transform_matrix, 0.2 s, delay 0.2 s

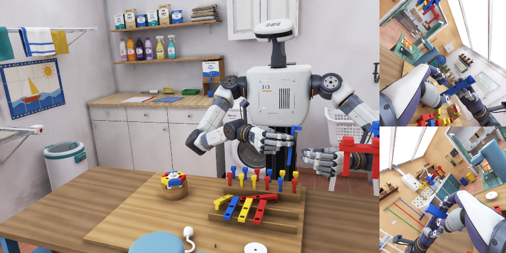R 605 100 243, -2 100 -10, 99 3 11, 16, tips 16 32 124, 24 62 125, 6 63 126, -10 43 56, -22 41 51. L 610 148 200, 2 -99 10, -99 -3 -9, 33, tips 15 -23 124, 24 -71 125, 7 -71 125, -10 -40 66, -21 -39 59. Base. Camera 1552 170 570, -88 -38 -28, -38 92 -8
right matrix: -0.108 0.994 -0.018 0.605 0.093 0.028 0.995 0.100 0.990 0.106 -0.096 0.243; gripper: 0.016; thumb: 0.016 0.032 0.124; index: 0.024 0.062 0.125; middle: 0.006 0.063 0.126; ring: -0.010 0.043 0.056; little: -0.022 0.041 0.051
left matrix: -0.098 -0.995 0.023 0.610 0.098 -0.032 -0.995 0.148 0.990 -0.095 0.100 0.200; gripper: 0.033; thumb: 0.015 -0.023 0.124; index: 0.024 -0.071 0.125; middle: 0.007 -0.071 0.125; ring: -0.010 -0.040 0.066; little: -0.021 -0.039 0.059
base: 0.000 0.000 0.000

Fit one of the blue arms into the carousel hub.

right matrix: -0.107 0.994 -0.005 0.605 0.107 0.016 0.994 0.095 0.988 0.106 -0.108 0.242; gripper: 0.001; thumb: 0.017 0.049 0.119; index: 0.023 0.055 0.123; middle: 0.006 0.053 0.122; little: -0.021 0.041 0.051
left matrix: -0.097 -0.995 0.022 0.609 0.072 -0.029 -0.997 0.150 0.993 -0.095 0.074 0.201; thumb: 0.015 -0.022 0.124
